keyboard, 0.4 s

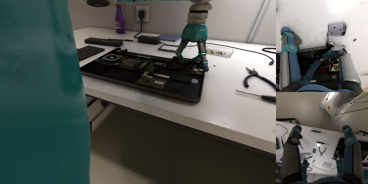R 284 -104 100, 0 100 0, -50 0 87, 126, tips 0 -73 123, 72 0 123, 0 72 123, -72 0 123. L 185 201 472, 1 100 -9, 98 0 21, 11, tips 0 11 111, 91 0 113, 0 -13 111, -91 0 113. Camera 212, 0 57 82, 100 0 0

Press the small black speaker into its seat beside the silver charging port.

L> r3 w1 x11 middle 0 1 0
